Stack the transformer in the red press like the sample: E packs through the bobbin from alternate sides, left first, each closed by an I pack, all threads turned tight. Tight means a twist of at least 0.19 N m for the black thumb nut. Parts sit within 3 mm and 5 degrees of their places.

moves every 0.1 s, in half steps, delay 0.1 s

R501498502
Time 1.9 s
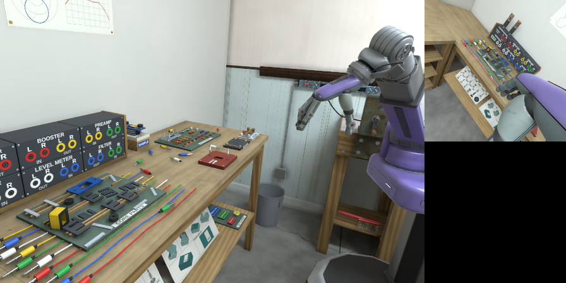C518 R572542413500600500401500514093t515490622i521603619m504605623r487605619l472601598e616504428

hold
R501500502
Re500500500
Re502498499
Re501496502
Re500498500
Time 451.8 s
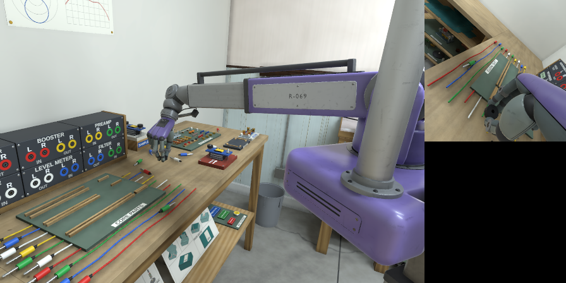C518 R464591478500600499461499408016t514531622i524564623m505561623r492529564l483531556e488537487

R594500577501490497500
R591500575501490497500
R593498575499490498500
R594498577499490498500
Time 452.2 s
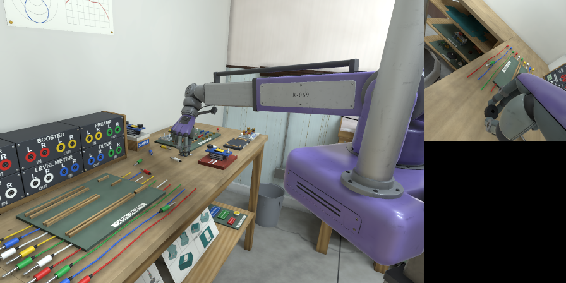C518 R482591493500600500467500406016t514531622i524564623m505561623r492529564l483531556e502537500

R594498577501490497500
R592500577502490499500
R591500575502490499500
R591500575501490497500
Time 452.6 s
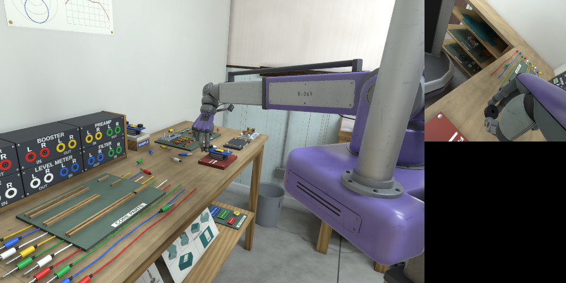C518 R501591507500600499473499404016t514531622i524564623m505561623r492529564l483531556e516537513

R591500573501490497500
R584502567499490498500
R566506553
R545510537502494499500
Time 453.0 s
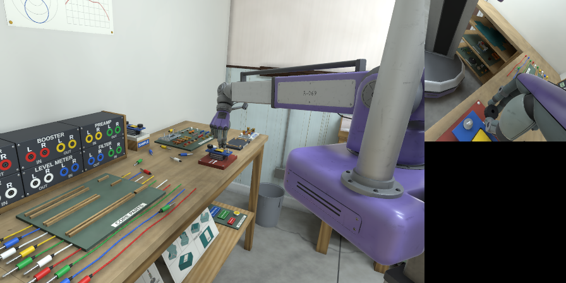C518 R518592521501600499480499402016t514531622i524564623m505561623r492529564l483531556e529538525

R521508518
R509502507
hold
hold
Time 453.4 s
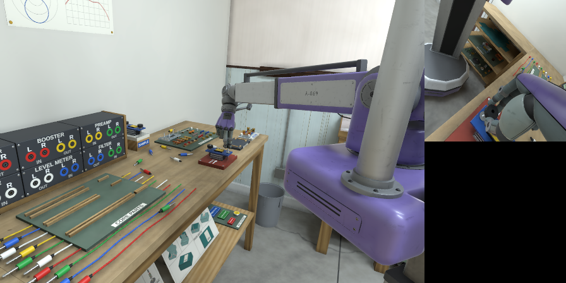C518 R522593524501600500481500402016t514531622i524564623m505561623r492529564l483531556e534539530

R501498497
hold
hold
R501498497
Rt502519493i498488497m500488495
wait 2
R504500499
R504504499499502503500
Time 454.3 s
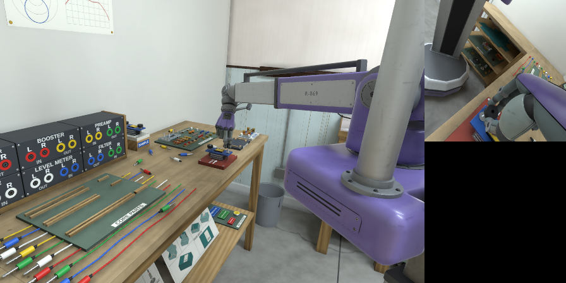C518 R522593524501600500481500402016t514531622i523563623m506561623r492529564l483531556e533539529

R504508499
R502506499
R502504499
R502502499
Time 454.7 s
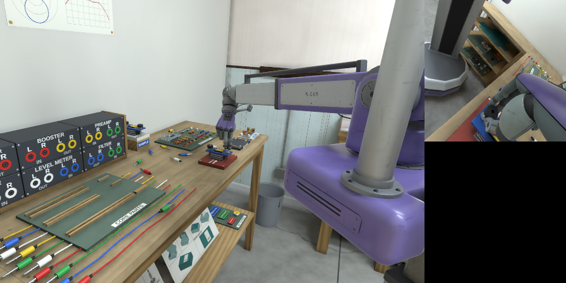C518 R522595524500600499481499402016t514531622i523563623m506561623r492529564l483531556e534541530

R504504499
R502506499
R502508499
R502510499
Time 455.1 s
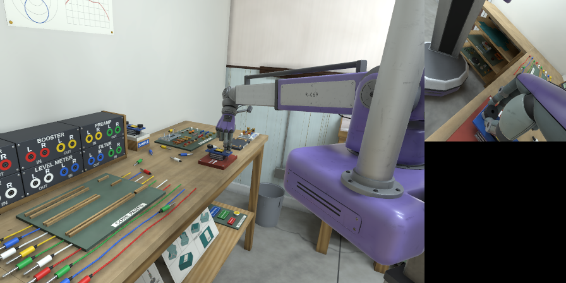C518 R522596524500600499481499402016t514531622i523563623m506561623r492529564l483531556e534542530

R501508497
R502504499
hold
hold
R502500499500522500500
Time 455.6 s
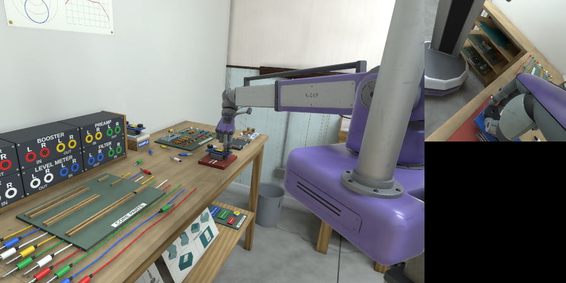C518 R522598524500600499481499402016t514531622i523563623m506561623r492529564l483531556e534543530

R502500499502548499500t503518494i499490497m500490495
R504500499503582501500
R504500499503606501500t503517495i499491498m500490496
R504500501501620502500m499491496
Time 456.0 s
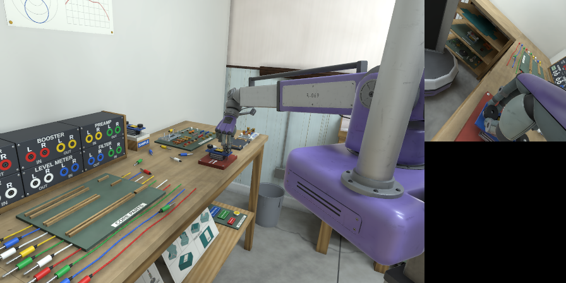C518 R522598524501600500454500411016t514530622i524563623m506561622r492529564l483531556e541543527

R504500501498624501500i498492498
R504502499501624502500
R504502499501624502500t503516495
R506500498503624501500
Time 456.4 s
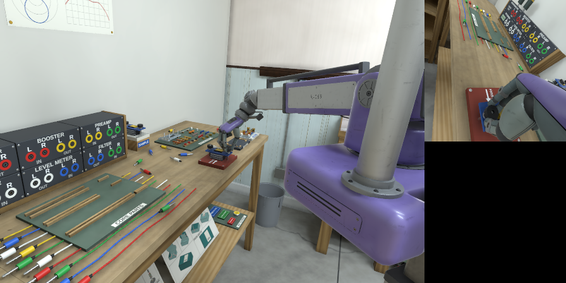C518 R522598524501600499404501473016t514530622i523563623m506561622r492529564l483531556e556542512

R506500498500622500500
R506502498502618499500
R503502497502614499500
R503502497502608499500
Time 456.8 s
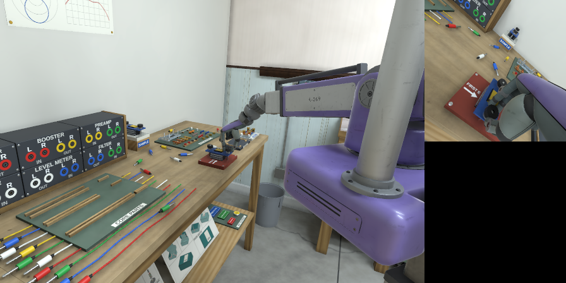C518 R522598524501600499415501552016t514531622i523564623m506561623r492529564l483531556e557542491

R502502495502604499500
R502502495502604499500
R503502497502608499500
R501502497502612499500
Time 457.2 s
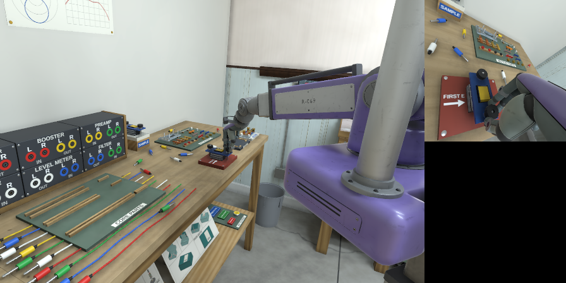C518 R523598524500600499470501595016t514531622i523564623m506562623r492529564l483531556e547541478

R501502497501618497500
R501502497501622497500
R501502497501622497500
R501502497499624498500
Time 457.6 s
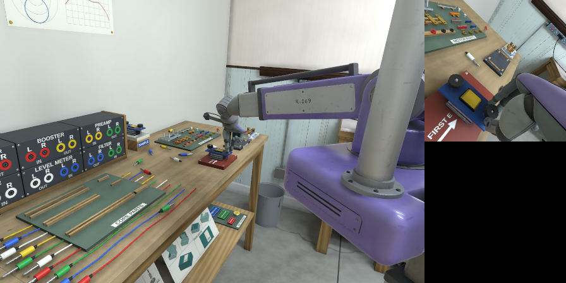C518 R522598524499600499545501589016t515531622i523564623m506561622r492529564l483531556e529542478

R500502500499622498500
R500502500497624499500
R502502499497622499500
R502502499497616499500t501510497i499493499m500494498
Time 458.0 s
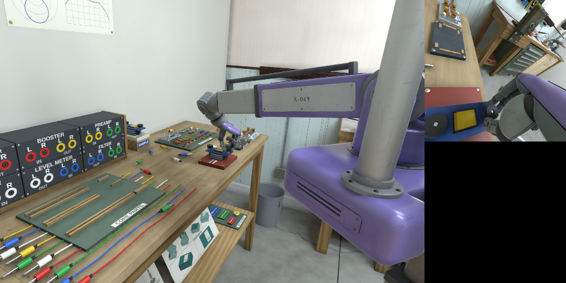C518 R522598524499600501596501527016t515531622i523564623m506561622r492529564l483531556e513543493

R500502500497596499500t500503500i500499500m500499500r500500499l500500501
R500500500497560499500t501500500i500501500m500501500r500500501l500500499
R500500500497510499500t501500500i500501500r499500500l501500500
R501500502498462501500t501499500i500502500m500501500r500500499l501500500
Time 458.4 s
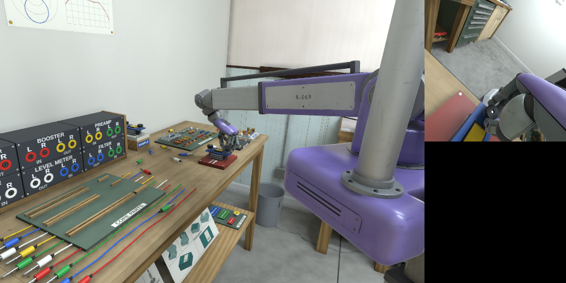C518 R522598524500600501593500464019t514530623i523565623m506562623r492529565l483531556e510543510

R502500499500422500500i500503500r500500499
R502500499500398500500t500496499i500507500m500503499
R501498497500388500500t500495499i500505499m500507499r500500503l500500502
R502498499501386502500i500502500m501508500r499501506l499500509
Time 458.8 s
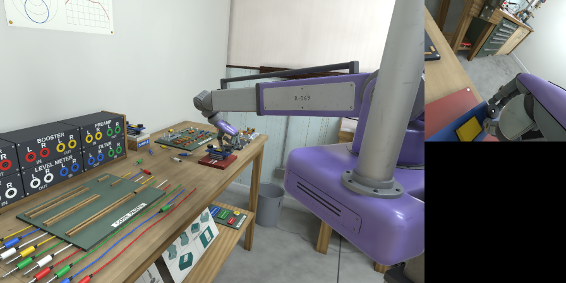C518 R522598524500600499600500506023t515528622i523569623m505565623r492529565l483531556e510543499

R503498497503386501500t500499500i500499500m501504500l499500507
R505498496503386501500l500501509
R505496496503386501500m500499500r500501503l500501505
R504498499501386502500r500501503l500502504
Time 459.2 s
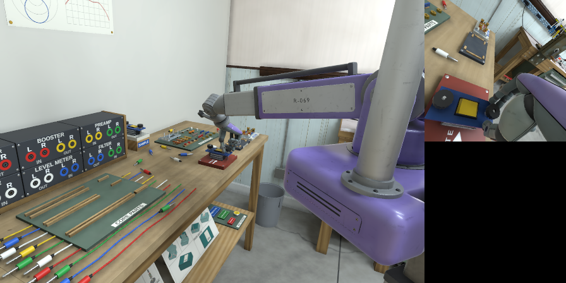C518 R522598523501600499567500574031t515525622i523571623m506571622r491530571l482531564e522543482

R504498499501386502500r500501503l500501502
R504498501501388504500r500501503l500501502
R504496501501392504500
R505496502501398504500r500500502l500500502
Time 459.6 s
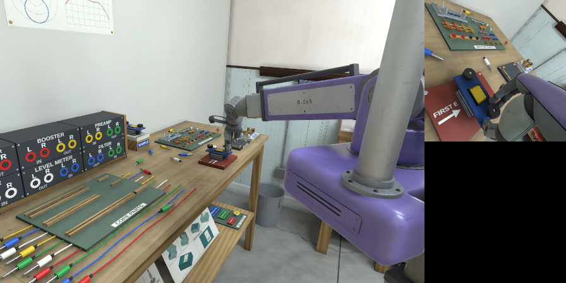C518 R522599523501600499495501600030t515525622i523571623m506570622r492531576l482532568e540542476

R505498502501402504500l501500503
R503498503499402503500
R503498501499398503500
R501498502497390503500
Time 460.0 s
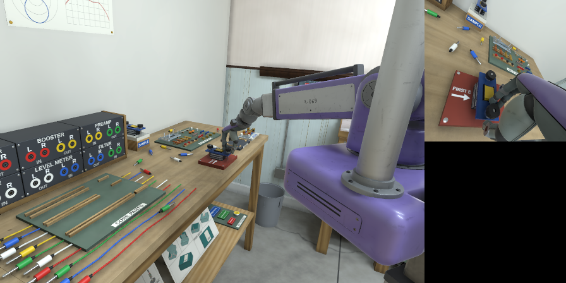C518 R523598523502600500433501575030t515525622i523570623m506570622r492532578l482532570e554542483

R501498502497386503500
R501496502497386503500
R501496502497386503500
R501496502496386501500
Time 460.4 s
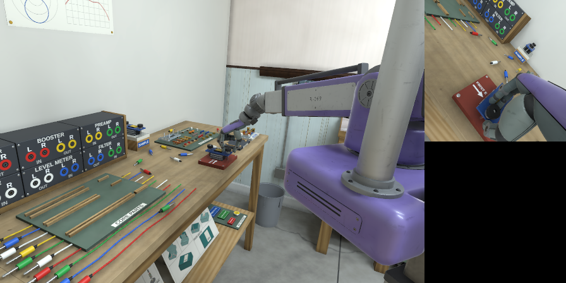C518 R523599524501600501400501508030t515525622i523570623m506570622r492532578l482532570e558542501

R499498503496386501500
R498496501498386501500i500498500
R500496500497386499500t500504500i500495500m500497500
R500496500497386499500t500505500i500493500m500496500
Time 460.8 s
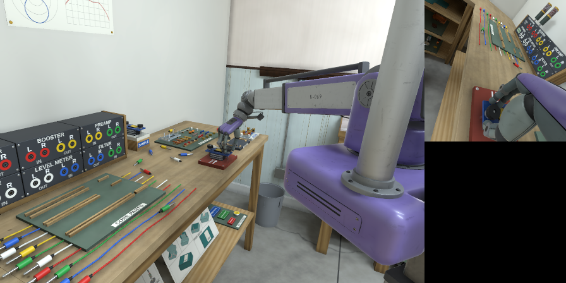C518 R522599524500600502423501436030t515525622i523570623m506570622r492532578l482532571e550543521

R500496500496398499500i500493499m500496500
R500496500497420499500t500504500i500494499m500496500
R502496499497450497500t500502500i500499500m500496500
Rt500499500m500498500
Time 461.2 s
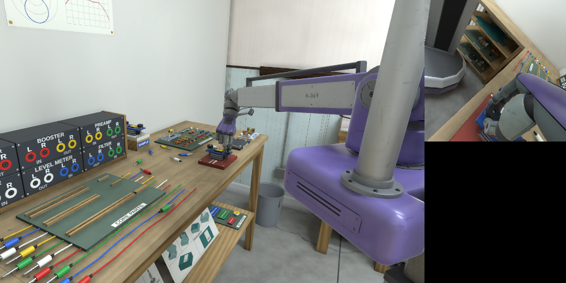C518 R522599524499600501481501402020t515529622i524565623m506565623r492532578l482532571e535543529

R503496501497494499500t500507498i499496499m500499499r500499499l500500499
Rt501512496i499493498m500497498r500499496l501499497
R502496499500500500500t501512496m500496498l502499496
Ri499493498m500495498r500499496l502499496
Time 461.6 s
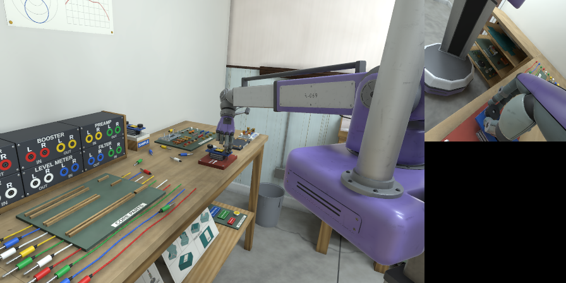C518 R522598524500600500491500400018t515531622i524564623m506565622r492531577l482532569e532544530

Rt500510497i499493499r500499496l502499496
Rr500499496l501499496
R504494499r500499496l501499496
Rr500499496l501500497
